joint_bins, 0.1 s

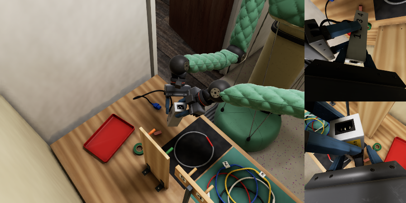R joints 13 -5 8 109 22 -86 127, 798 -200 234, 58 39 -72, 69 -70 19, 66. L joints 82 20 -107 96 -137 33 -119, 809 -181 279, 43 -58 -69, 71 69 -13, 44. Torso joints 913. Camera 1287 131 1170, -41 -40 -82, -65 76 -4

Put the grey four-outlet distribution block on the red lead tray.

128 128 128 128 128 128 128 153 128 128 128 128 128 128 128 79 128
